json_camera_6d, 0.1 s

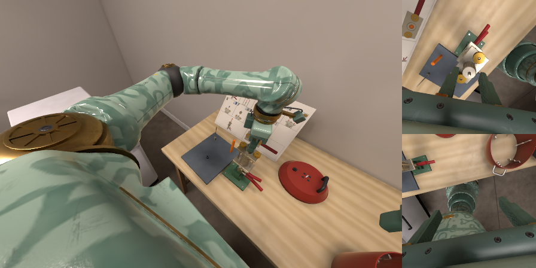R 278 138 135, 0 67 74, 70 53 -47, 110. L 175 34 462, 0 67 75, -37 69 -62, 39. Base. Camera 622, 0 -66 -75
{"right": {"position": [0.278, 0.138, 0.135], "rotation": [0.710, -0.523, 0.471, 0.704, 0.530, -0.473], "gripper": 0.110}, "left": {"position": [0.175, 0.034, 0.462], "rotation": [0.928, 0.279, -0.246, -0.372, 0.691, -0.620], "gripper": 0.039}, "base": [0.000, 0.000, 0.000]}

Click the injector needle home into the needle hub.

{"right": {"position": [0.278, 0.138, 0.134], "rotation": [0.710, -0.523, 0.471, 0.704, 0.530, -0.473], "gripper": 0.110}, "left": {"position": [0.169, 0.011, 0.459], "rotation": [0.956, 0.195, -0.221, -0.292, 0.711, -0.639], "gripper": 0.039}, "base": [0.000, 0.000, 0.000]}
